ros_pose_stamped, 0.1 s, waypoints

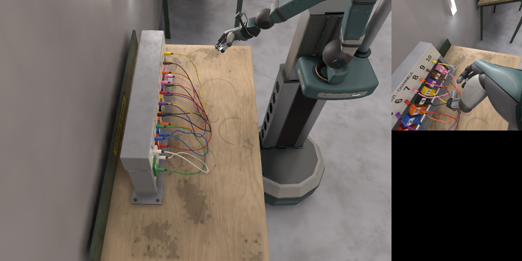R -8 -478 358, 46 -70 -54, -85 -18 -49, 13, tips 18 28 106, 17 67 107, 6 44 74. Base. Camera 1010 -610 1340, -54 2 -84, 4 100 0
pose: {position: {x: -0.0083, y: -0.4784, z: 0.3582}, orientation: {x: 0.608, y: -0.634, z: 0.470, w: 0.085}}
gripper: {position: 0.0130}
thumb: {thumb_x: 0.0175, thumb_y: 0.0276, thumb_z: 0.1063}
index: {index_x: 0.0173, index_y: 0.0670, index_z: 0.1074}
middle: {middle_x: 0.0061, middle_y: 0.0441, middle_z: 0.0742}
base: {forward: 0.0000, left: 0.0000, turn_left: 0.000}

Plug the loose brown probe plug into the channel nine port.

pose: {position: {x: -0.0069, y: -0.4770, z: 0.3582}, orientation: {x: 0.609, y: -0.634, z: 0.470, w: 0.082}}
gripper: {position: 0.0138}
index: {index_x: 0.0169, index_y: 0.0673, index_z: 0.1073}
middle: {middle_x: 0.0060, middle_y: 0.0441, middle_z: 0.0744}
base: {forward: 0.0001, left: 0.0000, turn_left: -0.001}
